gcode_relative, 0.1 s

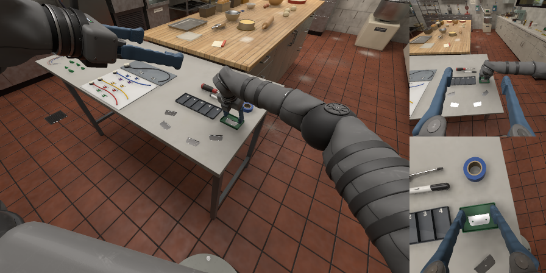R 716 27 32, 37 -16 -92, -40 -92 0, 63. L 467 220 412, 83 -40 -39, -48 -86 -14, 124. Camera 96 18 565, 65 16 -75, 23 -97 0

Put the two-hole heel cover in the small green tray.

T1 G91 G1 X-2.7 Y1.4 Z15.7 A0.0 B0.0 C0.0 S103.1
